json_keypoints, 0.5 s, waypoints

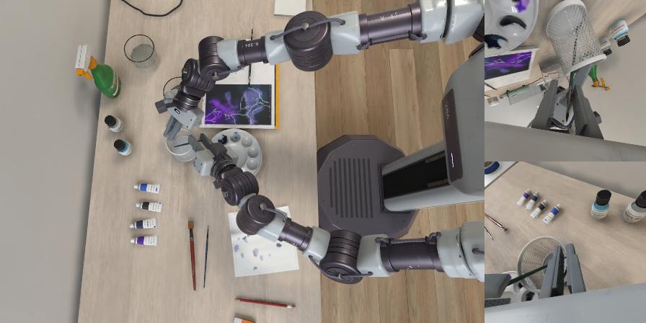R 780 -65 82, 48 56 -67, 76 -64 0, 7. L 694 -61 118, 58 -69 -44, 77 29 57, 26. Camera 542 193 1042, 2 -20 -98, -100 -2 -2
{"right": {"points": [722.6, -132.5, 162.7, 769.6, -56.1, 82.0, 790.5, -73.7, 82.1]}, "left": {"points": [625.0, 21.6, 169.9, 712.2, -54.5, 130.8, 676.5, -67.9, 104.5]}}

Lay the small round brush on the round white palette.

{"right": {"points": [722.0, -132.3, 162.0, 771.6, -58.0, 81.3, 787.1, -71.1, 81.4]}, "left": {"points": [625.3, 22.0, 169.1, 702.4, -58.3, 123.2, 686.8, -64.2, 111.8]}}
